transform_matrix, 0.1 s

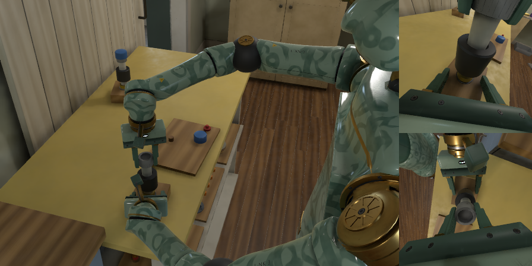R 578 -89 172, 0 -1 -100, 84 54 0, 39. L 572 -75 54, 34 -81 -48, -92 -39 0, 72. Base. Camera 183 651 894, 25 -76 -60, -95 -32 2
right matrix: -0.542 0.841 0.002 0.578 0.841 0.542 -0.006 -0.089 -0.006 -0.002 -1.000 0.172; gripper: 0.039
left matrix: 0.188 -0.921 0.342 0.572 -0.444 -0.390 -0.807 -0.075 0.876 0.000 -0.482 0.054; gripper: 0.072
base: 0.000 0.000 0.000

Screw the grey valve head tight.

right matrix: -0.127 0.992 0.004 0.580 0.992 0.127 0.001 -0.089 0.000 0.004 -1.000 0.172; gripper: 0.036
left matrix: 0.194 -0.921 0.339 0.572 -0.456 -0.390 -0.799 -0.074 0.868 0.000 -0.496 0.048
